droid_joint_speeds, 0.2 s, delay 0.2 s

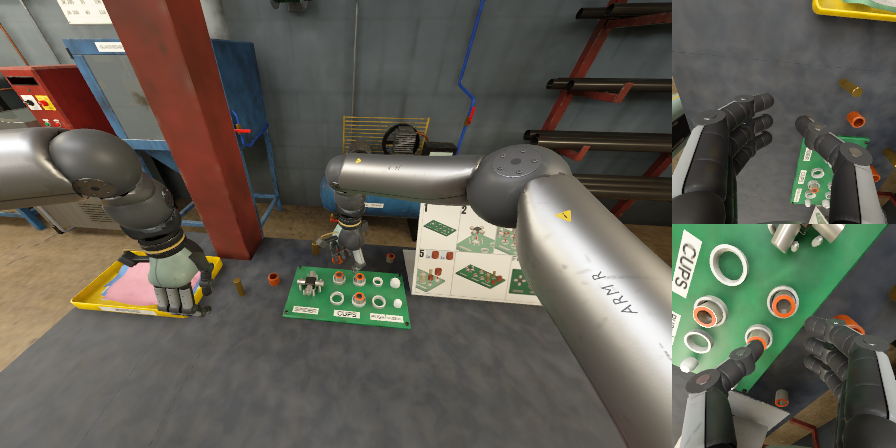R joints 108 -4 -119 64 -71 28 120, 607 17 61, 1 -2 -100, 78 62 -1, 42, tips 0 -30 145, 23 29 146, 0 29 147, -23 29 146. L joints 148 61 -132 133 -82 25 -26, 388 318 155, 0 0 -100, 100 1 0, 23, tips 0 21 145, 23 -19 146, 0 -19 146, -23 -19 146. Torso joints 653. Base. Head 6 37. Camera 141 11 561, 79 8 -61, 10 -100 0

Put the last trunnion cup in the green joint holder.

[-0.06, 0.00, -0.10, -0.35, -0.18, 0.04, 0.17, 0.66, 0.000, 0.000, 0.000, 0.000, 0.000, 0.000, 0.000, 0.000, 0.000, 0.000, 0.000, 0.000, 0.00, 0.00, 0.00, 0.00, 0.00, 0.00, 0.00, 0.82, 0.000, 0.000, 0.000, 0.000, 0.000, 0.000, 0.000, 0.000, 0.000, 0.000, 0.000, 0.000, 0.000, 0.000, 0.000, 0.00, 0.00, 0.00]
